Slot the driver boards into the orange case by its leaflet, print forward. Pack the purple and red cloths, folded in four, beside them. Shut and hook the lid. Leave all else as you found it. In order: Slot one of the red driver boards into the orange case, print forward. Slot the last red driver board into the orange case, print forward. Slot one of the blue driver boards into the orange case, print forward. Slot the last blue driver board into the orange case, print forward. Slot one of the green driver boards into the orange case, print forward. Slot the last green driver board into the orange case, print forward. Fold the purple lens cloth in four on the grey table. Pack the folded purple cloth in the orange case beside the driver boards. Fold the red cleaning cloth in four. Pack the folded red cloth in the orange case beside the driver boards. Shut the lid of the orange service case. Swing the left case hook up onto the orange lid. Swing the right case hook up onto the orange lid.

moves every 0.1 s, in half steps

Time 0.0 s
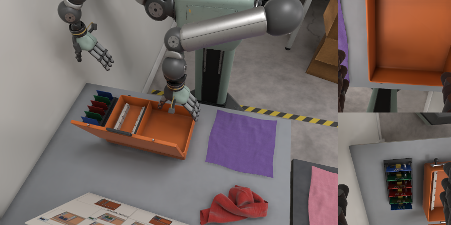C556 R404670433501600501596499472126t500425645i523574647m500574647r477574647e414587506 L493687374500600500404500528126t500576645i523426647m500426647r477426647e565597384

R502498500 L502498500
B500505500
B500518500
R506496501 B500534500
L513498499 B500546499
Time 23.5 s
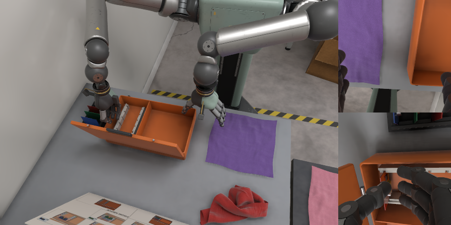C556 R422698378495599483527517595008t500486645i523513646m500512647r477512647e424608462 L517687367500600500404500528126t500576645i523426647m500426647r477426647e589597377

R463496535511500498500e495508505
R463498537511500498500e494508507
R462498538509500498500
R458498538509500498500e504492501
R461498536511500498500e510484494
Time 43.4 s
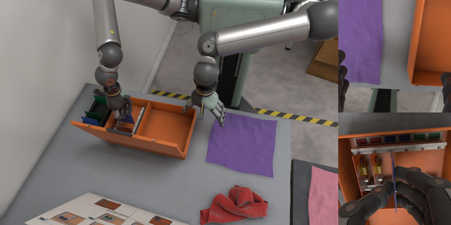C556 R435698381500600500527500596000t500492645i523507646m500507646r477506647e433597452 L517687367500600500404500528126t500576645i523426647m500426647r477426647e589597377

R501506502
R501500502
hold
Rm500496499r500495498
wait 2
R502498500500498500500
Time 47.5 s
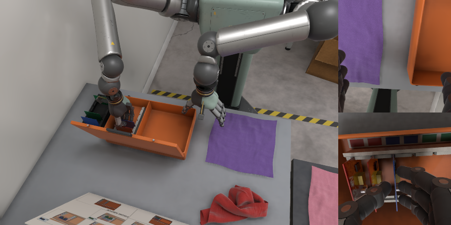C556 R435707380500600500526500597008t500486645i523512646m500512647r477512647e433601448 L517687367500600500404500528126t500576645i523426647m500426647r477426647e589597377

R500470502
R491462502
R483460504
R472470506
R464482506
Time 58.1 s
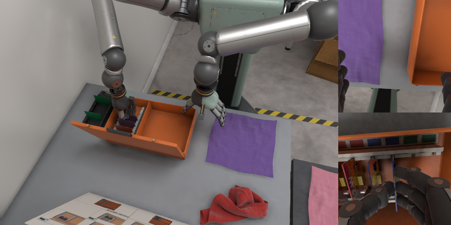C556 R437708387500600500526500596000t500492645i523507646m500507646r477507646e430601454 L517687367500600500404500528126t500576645i523426647m500426647r477426647e589597377

R502498500t500501500i500499500m500499500r500499500
Rt500499500i500501500m500501500r500501500
Rr500501500
R501498502t500499500i500502500m500502500r500502500
Rt500499500
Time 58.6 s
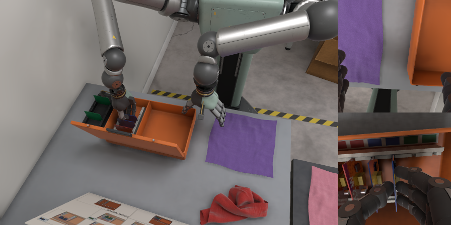C556 R437708387500600500526500596000t500490645i523509647m500509647r477509646e430601454 L517687367500600500404500528126t500576645i523426647m500426647r477426647e589597377

Rt500496500i500504500m500504500r500503500
Ri500503500m500503500
Ri500502500m500502500
hold
hold
R502492500
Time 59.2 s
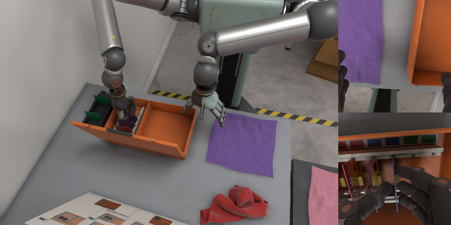C556 R437708387500600500526500596007t500487645i523512647m500512647r477511646e430601454 L517687367500600500404500528126t500576645i523426647m500426647r477426647e589597377

R502486500
R503478503
R501470504
R492464508
R482464516
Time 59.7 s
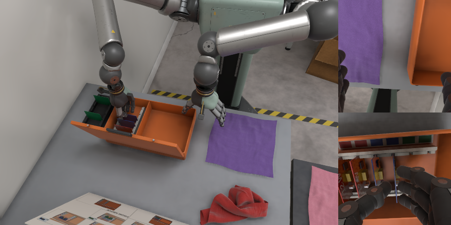C556 R436702388500600500526500596008t500487645i523512647m500512647r477511646e431598457 L517687367500600500404500528126t500576645i523426647m500426647r477426647e589597377

R474474525
R468484530
R466492531
R464496533
R462498532
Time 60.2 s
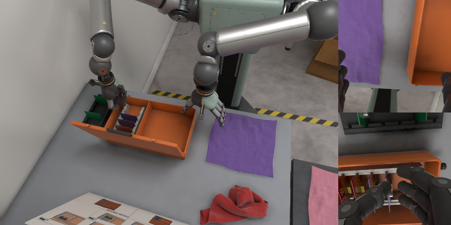C556 R427698395500600500526500596008t500487645i523512647m500512647r477511646e429598466 L517687367500600500404500528126t500576645i523426647m500426647r477426647e589597377

R462498532e488514526
R461496534501502502500e488514526
R461498536
R461498536
R461496534
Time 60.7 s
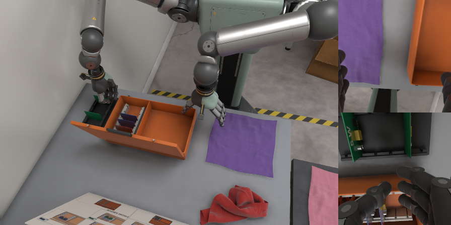C556 R415698404500600500527500596008t500487645i523512647m500512647r477511646e426602474 L517687367500600500404500528126t500576645i523426647m500426647r477426647e589597377

R461496534
R466498531
R466502531
R469506528
R476512523
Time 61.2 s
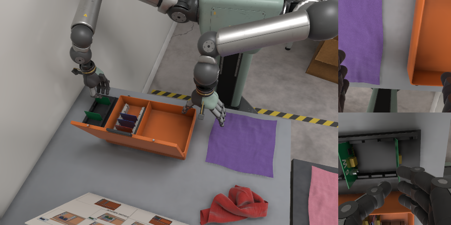C556 R405699412500600500527500596008t500487645i523512647m500512647r477511646e424604481 L517687367500600500404500528126t500576645i523426647m500426647r477426647e589597377

R481518518
R489514514
R494508509
R499502504
hold
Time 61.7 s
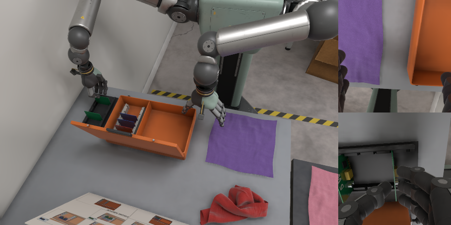C556 R402702415500600500527500596008t500487645i523512647m500512647r477511646e423606482 L517687367500600500404500528126t500576645i523426647m500426647r477426647e589597377

hold
R501500502
R501504502
R503510503
R504514501
R502516500
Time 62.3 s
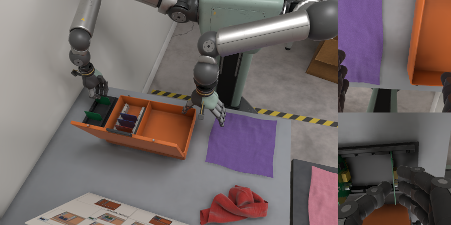C556 R402705415500600500527500596008t500487645i523512647m500512647r477511646e422608482 L517687367500600500404500528126t500576645i523426647m500426647r477426647e589597377

R502514500
R503510503500502500500
R503506503
R502502500
R502500500
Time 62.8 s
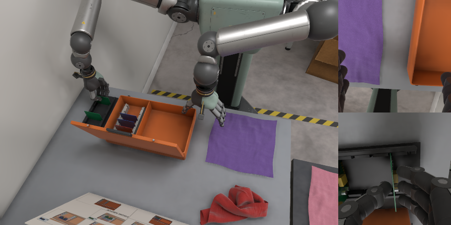C556 R402708415500600500528500596008t500487645i523512647m500512647r477511646e422609481 L517687367500600500404500528126t500576645i523426647m500426647r477426647e589597377

hold
hold
Rt500504500i500496500m500496500r500497500
Rt500506500i500495500m500495500r500495500
Ri500495500m500495500
Rt500505500i500494500m500495500r500495500
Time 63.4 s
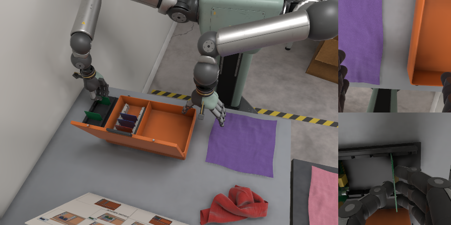C556 R402708415500600500528500596000t500491646i523508647m500508647r477508647e422609481 L517687367500600500404500528126t500576645i523426647m500426647r477426647e589597377

Rt500502498i500499499m500499499r500500499
Rt500505497i500498499m500498499r500498499
Rt500509495i500497498m500497498r500497498
Rm500496498
Ri500496498r500496498
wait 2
R501494502
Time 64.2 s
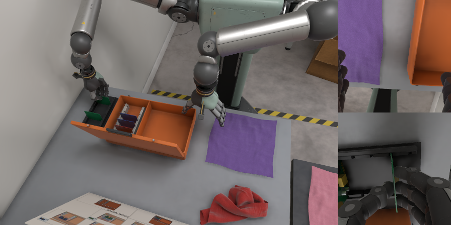C556 R402708415500600500528500596000t500492644i523507646m500507646r477507646e422609481 L517687367500600500404500528126t500576645i523426647m500426647r477426647e589597377

R501490502
R504484501
R504478501
R502470500
R501464502
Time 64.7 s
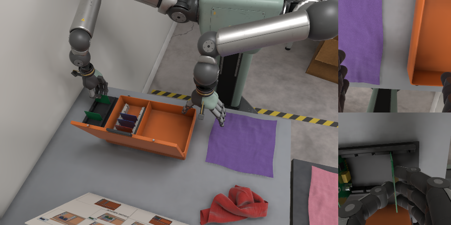C556 R402704415500600500528500596000t500492644i523507646m500507646r477507646e423607482 L517687367500600500404500528126t500576645i523426647m500426647r477426647e589597377

R504456501
R504452501
R506446499e520460492
R509446498e525456491
R511458498e516474493
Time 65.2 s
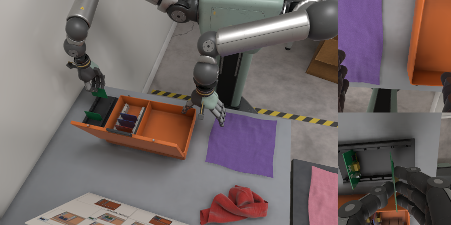C556 R403691414500600500528500596000t500492644i523507646m500507646r477507646e427599482 L517687367500600500404500528126t500576645i523426647m500426647r477426647e589597377

R513472497
R521482490
R532490485
R544494479
R551494477
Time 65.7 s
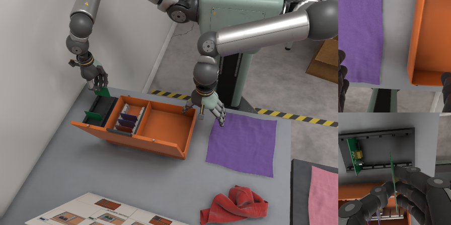C556 R409687411500600500528500596000t500492644i523507646m500507646r477507646e429596481 L517687367500600500404500528126t500576645i523426647m500426647r477426647e589597377

R553496477
R553498477
R551498477499498498500
R549498476
R551500477
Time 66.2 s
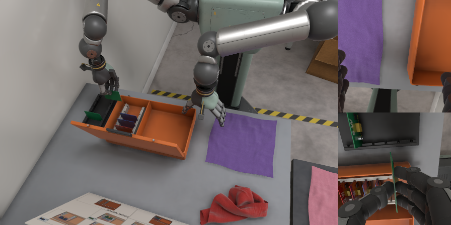C556 R422687404500600500527500596000t500492644i523507646m500507646r477507646e430594476 L517687367500600500404500528126t500576645i523426647m500426647r477426647e589597377

R553502477
R553502477
R551504477e500504471
R541506481500498500500e498508475
R534508485
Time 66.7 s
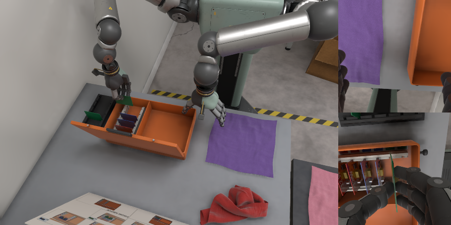C556 R435689398500600500527500596000t500492644i523507646m500507646r477507646e431594470 L517687367500600500404500528126t500576645i523426647m500426647r477426647e589597377

R525510489
R518516494498500500500
R511526498
R506532499
R506530499
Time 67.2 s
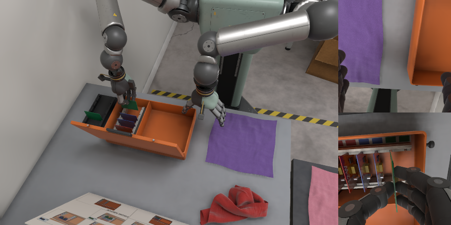C556 R439695396500600500526500596000t500492644i523507646m500507646r477507646e431595466 L517687367500600500404500528126t500576645i523426647m500426647r477426647e589597377

R504524501
R504516501
R504508501
R502502500
hold
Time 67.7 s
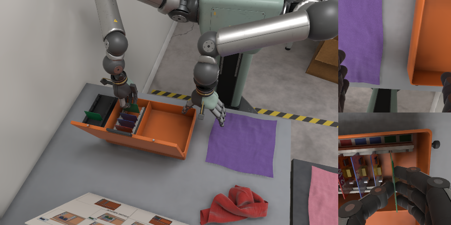C556 R439699396500600500527500596000t500492644i523507646m500507646r477507646e430597465 L517687367500600500404500528126t500576645i523426647m500426647r477426647e589597377

R501498502
hold
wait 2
R502498500500502500500
R502502500
R501506502
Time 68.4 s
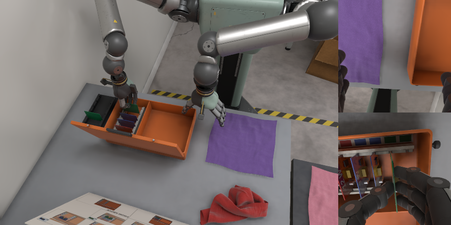C556 R439700396500600500527500596000t500492644i523507646m500507646r477507646e430597464 L517687367500600500404500528126t500576645i523426647m500426647r477426647e589597377

R503506503
R503506503
R502506500
R502508500
R502508500
